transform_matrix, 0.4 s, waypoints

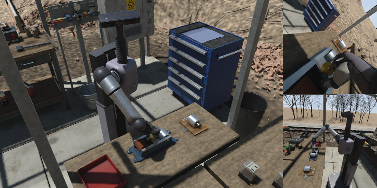R 465 -181 925, 1 0 -100, 14 99 0, 19, tips 14 17 91, 14 59 92, 5 37 53, -8 35 47. Base. Camera 1052 -826 1870, -58 56 -59, 72 69 -4
matrix: -0.990 0.137 0.013 0.465 0.137 0.991 0.000 -0.181 -0.013 0.002 -1.000 0.925; gripper: 0.019; thumb: 0.014 0.017 0.091; index: 0.014 0.059 0.092; middle: 0.005 0.037 0.053; ring: -0.008 0.035 0.047
base: 0.000 0.000 0.000

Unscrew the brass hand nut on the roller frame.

matrix: -0.623 -0.782 -0.003 0.463 -0.782 0.623 0.005 -0.181 -0.002 0.005 -1.000 0.925; gripper: 0.004; thumb: 0.014 0.025 0.088; index: 0.016 0.050 0.088
